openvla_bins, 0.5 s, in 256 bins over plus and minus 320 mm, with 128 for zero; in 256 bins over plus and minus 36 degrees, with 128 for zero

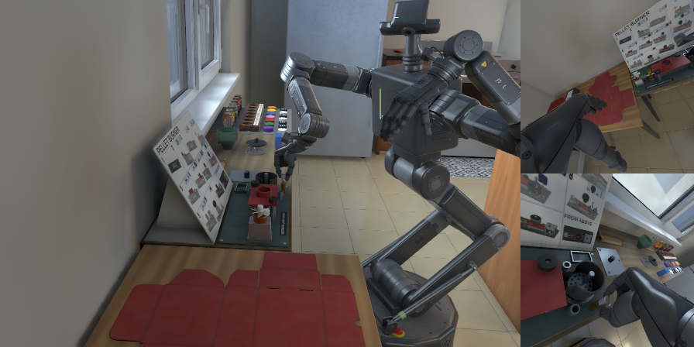R 79 7 1547, -4 93 37, -66 -30 69, 6, tips 15 32 124, 16 62 125, 7 45 62, -10 43 56, -22 42 50. L 345 -96 1092, -2 93 36, 96 -8 27, 96, tips 15 12 123, 21 -106 124, 4 -106 125, -13 -107 122, -28 -104 102. Base. Camera 630, 2 -93 -36

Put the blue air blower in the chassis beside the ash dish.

128 119 124 128 128 128 36 128 126 128 128 129 128 128 128 131 128 127 131 128 127 130 128 128 128 128 128 128 255 128 128 128 128 128 128 128 128 128 128 128 128 128 128 128 128 128 128
